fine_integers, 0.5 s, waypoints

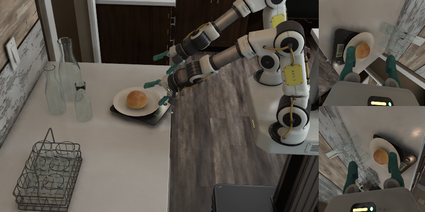R 524 -122 161, 77 0 -64, -64 0 -77, 72. L 546 82 161, 75 -16 -64, 63 -13 77, 72. Camera 484 1162 964, 3 -78 -62, -100 -5 1
52401,-12211,16090,-17005,17027,-7898,7178,54578,8162,16124,18413,14953,6904,7200

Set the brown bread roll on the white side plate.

done
